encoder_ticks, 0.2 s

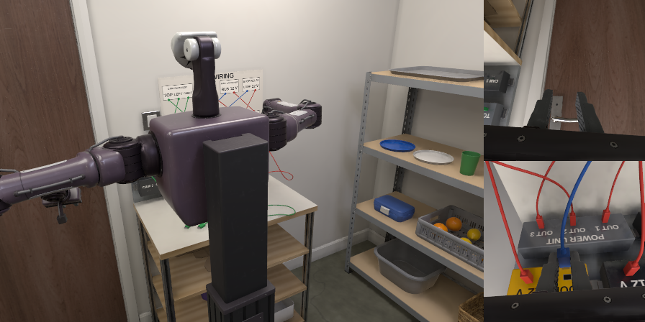R joints 86 67 -90 66 -54 0 90, 640 -527 213, 52 -1 -85, 3 100 0, 15. L joints 86 103 -107 125 -22 -12 86, 485 367 211, 74 -18 -65, 23 97 0, 31. Torso joints 784. Base. Camera -783 367 792, 81 -46 -36, -50 -87 -2
3030,2815,1023,2795,1429,2052,3074,15,3026,3225,834,3473,1803,1912,3027,31,784,0,0,2048

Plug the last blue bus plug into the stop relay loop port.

3028,2793,1023,2764,1431,2057,3067,0,3026,3227,834,3474,1803,1912,3026,31,784,0,0,2048
